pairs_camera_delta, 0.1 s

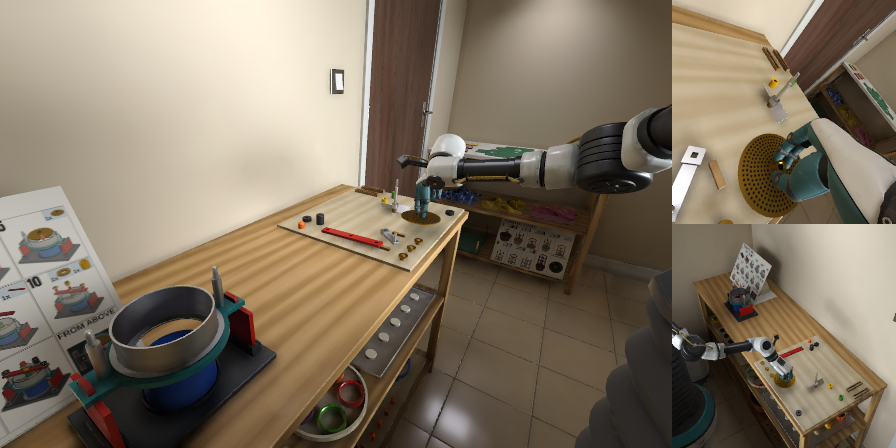R 252 -35 943, -1 91 41, 3 -41 91, 9, tips 15 33 124, 24 58 126, 7 57 125, -10 40 59, -21 40 53. Base. Camera 425, 2 -91 -41

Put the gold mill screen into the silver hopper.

position x=-8 y=-7 z=-11 rotation rx=+0.4 ry=-1.9 rz=-0.7 grip=-9 thumb thumb_x=+1 thumb_y=+13 thumb_z=-4 index index_x=-2 index_y=-7 index_z=-2 middle middle_x=-1 middle_y=-8 middle_z=-3 ring ring_x=+0 ring_y=+1 ring_z=-2 little little_x=+0 little_y=+1 little_z=-1 | base forward=+0 left=+0 turn_left=+0.0
